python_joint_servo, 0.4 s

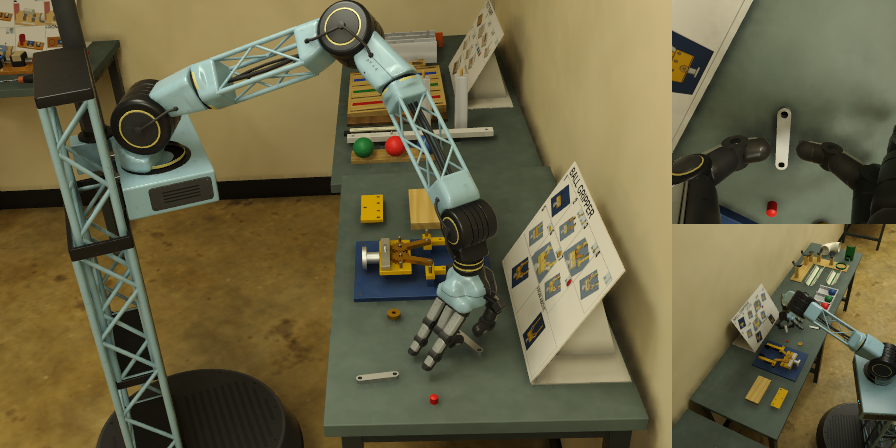R joints 22 66 -41 85 53 49 86, 580 -557 20, 1 0 -100, -98 -21 -1, 27, tips 0 -26 158, 30 125 157, 0 24 160, -30 116 165. Torso joints 617. Camera -23 -1739 1113, 24 82 -52, 95 -32 -7
arm.servo_j([0.377, 1.157, -0.716, 1.481, 0.928, 0.859, 1.505])
arm.gripper.move(0.027)
arm.move_thumb(0.000, -0.026, 0.158)
arm.move_index(0.030, 0.125, 0.157)
arm.move_middle(0.000, 0.024, 0.160)
arm.move_ring(-0.030, 0.116, 0.165)
torso.move(0.617)

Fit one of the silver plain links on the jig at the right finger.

arm.servo_j([0.387, 1.183, -0.697, 1.472, 0.941, 0.835, 1.499])
arm.move_thumb(0.000, -0.026, 0.157)
arm.move_ring(-0.030, 0.123, 0.159)
